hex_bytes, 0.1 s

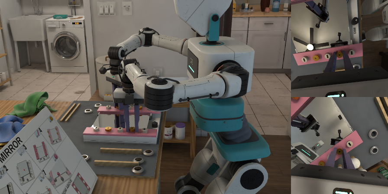R -140 587 1459, 0 100 0, -62 0 78, 25. L -66 586 1212, 0 100 0, 99 0 -12, 25. Base. Camera 651, -1 35 94, 100 2 0

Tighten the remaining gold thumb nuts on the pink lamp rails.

800800800800800800DDF800800800800800800DE0800800800
